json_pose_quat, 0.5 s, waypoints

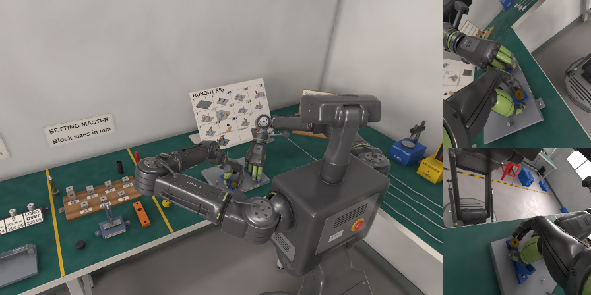R 410 -61 47, -1 0 -100, -69 72 1, 30, tips 15 24 124, 24 69 125, 7 69 126, -10 41 65, -22 40 58. L 410 60 46, 0 1 -100, -2 100 1, 30, tips 15 -24 124, 24 -70 126, 6 -70 125, -10 -41 64, -22 -40 58. Base. Camera -386 585 882, 71 -42 -57, -49 -87 2
{"right": {"position": [0.410, -0.061, 0.047], "rotation": [0.003, 0.374, -0.927, -0.002], "gripper": 0.030, "thumb": [0.015, 0.024, 0.124], "index": [0.024, 0.069, 0.125], "middle": [0.007, 0.069, 0.126], "ring": [-0.010, 0.041, 0.065], "little": [-0.022, 0.040, 0.058]}, "left": {"position": [0.410, 0.060, 0.046], "rotation": [0.002, 0.010, -1.000, -0.004], "gripper": 0.030, "thumb": [0.015, -0.024, 0.124], "index": [0.024, -0.070, 0.126], "middle": [0.006, -0.070, 0.125], "ring": [-0.010, -0.041, 0.064], "little": [-0.022, -0.040, 0.058]}, "base": [0.000, 0.000, 0.000]}

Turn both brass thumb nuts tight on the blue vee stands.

{"right": {"position": [0.411, -0.061, 0.048], "rotation": [0.005, 0.627, -0.779, 0.000], "thumb": [0.014, 0.024, 0.124], "ring": [-0.010, 0.041, 0.066], "little": [-0.021, 0.040, 0.059]}, "left": {"position": [0.410, 0.060, 0.047], "rotation": [0.000, 0.285, -0.958, 0.000], "gripper": 0.031, "thumb": [0.014, -0.024, 0.124], "ring": [-0.010, -0.040, 0.066], "little": [-0.021, -0.039, 0.060]}, "base": [0.000, 0.000, 0.001]}
